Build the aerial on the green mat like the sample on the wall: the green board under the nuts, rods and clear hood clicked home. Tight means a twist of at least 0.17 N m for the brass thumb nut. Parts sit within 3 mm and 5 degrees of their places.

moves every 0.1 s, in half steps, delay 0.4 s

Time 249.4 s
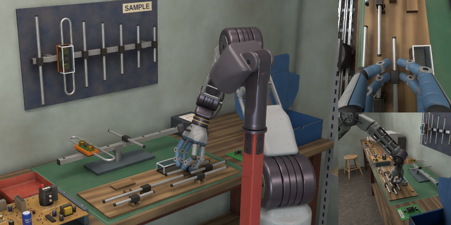C518 R513690684466591474439500579001t518490644i518507643m482516646r482485646e551574630

R500476500t500494503i500510504r500500501
Rm500497500
Rr500502500
Rm500497500r500503499
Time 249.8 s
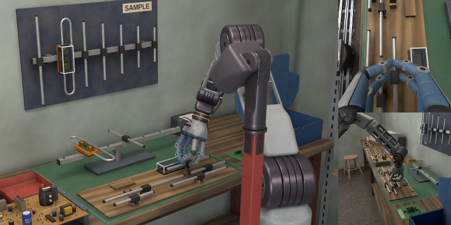C518 R513684684466591474439500579000t518491644i518505642m482516646r482485646e552571627

hold
R496490505502508501500m500496499r500504499
R485472516500520500500r500504499
R472456528500534500500
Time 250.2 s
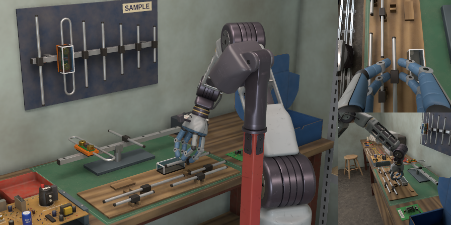C518 R513681684466591474439500579014t518485647i518515646m482516647r482483648e552570626

R460456538500546500500m500496498r500505498
R454458542500554500500m500495498
R453464544500556500500
R453466544500556500500m500495498r500505498
